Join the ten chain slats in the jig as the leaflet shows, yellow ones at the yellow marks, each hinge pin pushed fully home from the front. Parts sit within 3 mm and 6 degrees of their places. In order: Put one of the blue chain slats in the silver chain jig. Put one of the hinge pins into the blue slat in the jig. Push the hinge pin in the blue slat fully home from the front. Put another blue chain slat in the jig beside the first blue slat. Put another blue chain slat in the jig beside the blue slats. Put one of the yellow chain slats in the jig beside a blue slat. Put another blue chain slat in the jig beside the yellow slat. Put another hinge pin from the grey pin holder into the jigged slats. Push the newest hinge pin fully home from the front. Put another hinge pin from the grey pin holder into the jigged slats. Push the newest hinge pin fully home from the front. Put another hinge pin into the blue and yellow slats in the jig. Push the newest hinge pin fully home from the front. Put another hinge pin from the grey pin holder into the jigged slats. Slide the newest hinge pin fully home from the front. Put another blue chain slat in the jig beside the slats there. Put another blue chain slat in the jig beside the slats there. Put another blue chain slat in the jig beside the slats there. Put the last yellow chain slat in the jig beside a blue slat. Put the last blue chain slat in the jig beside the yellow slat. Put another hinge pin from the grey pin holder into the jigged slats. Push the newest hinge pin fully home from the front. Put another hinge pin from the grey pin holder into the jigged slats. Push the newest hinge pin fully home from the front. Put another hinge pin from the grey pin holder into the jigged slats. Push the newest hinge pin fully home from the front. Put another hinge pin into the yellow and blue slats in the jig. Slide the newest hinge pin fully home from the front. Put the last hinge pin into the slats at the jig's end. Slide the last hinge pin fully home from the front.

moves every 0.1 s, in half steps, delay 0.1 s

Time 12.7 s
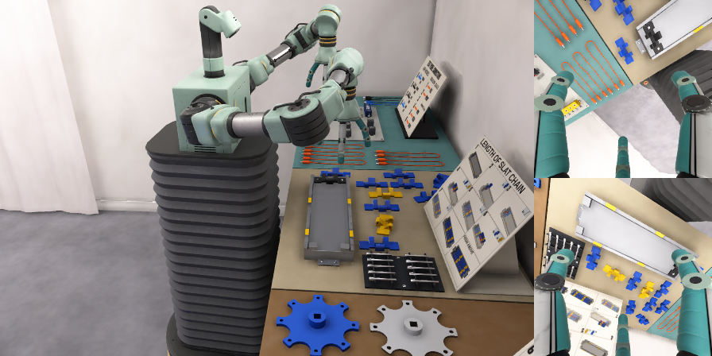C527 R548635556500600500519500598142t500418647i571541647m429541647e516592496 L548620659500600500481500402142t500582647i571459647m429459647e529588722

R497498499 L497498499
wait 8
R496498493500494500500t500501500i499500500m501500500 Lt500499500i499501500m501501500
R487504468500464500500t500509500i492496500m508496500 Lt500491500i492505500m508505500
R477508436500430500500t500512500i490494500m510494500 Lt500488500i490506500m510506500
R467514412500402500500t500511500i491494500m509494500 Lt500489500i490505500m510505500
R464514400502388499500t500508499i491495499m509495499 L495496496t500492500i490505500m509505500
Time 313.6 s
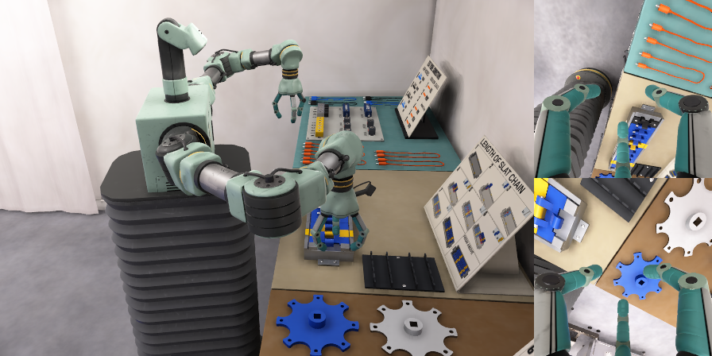C527 R535662477500600500496500400065t500459643i535520643m465520644e496601418 L515650669500600500577500564072t500544646i538478647m462478646e449604690

done
